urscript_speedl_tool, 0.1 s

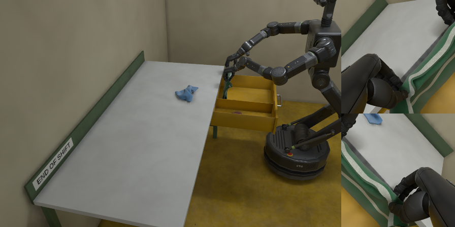R 445 1079 2237, -13 99 -1, -99 -13 -6, 8, tips 18 36 124, 22 60 126, 4 58 125, -13 54 122, -28 54 109. L 398 1080 2056, -11 99 7, 84 13 -53, 3, tips 17 -33 125, 16 -53 126, 3 -50 127, -13 -47 121, -27 -49 109. Base. Camera 1932, -3 56 83, 100 5 0

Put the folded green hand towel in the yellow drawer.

speedl(in_tool([0.001, -0.022, 0.203, -0.14, 0.00, -0.02]), a=5) # right
rq_move(255) # right
set_thumb([0.000, 0.000, 0.000]) # right
set_index([0.000, 0.000, 0.000]) # right
set_middle([0.000, 0.000, 0.000]) # right
set_ring([0.000, 0.000, 0.000]) # right
set_little([0.000, 0.000, 0.000]) # right
speedl(in_tool([0.004, 0.028, 0.200, 0.12, 0.03, 0.00]), a=5) # left
rq_move(254) # left
set_thumb([0.000, 0.000, 0.000]) # left
set_index([0.000, 0.000, 0.000]) # left
set_middle([0.000, 0.000, 0.000]) # left
set_ring([0.000, 0.000, 0.000]) # left
set_little([0.000, 0.000, 0.000]) # left
set_base([0.000, 0.000, 0.00])
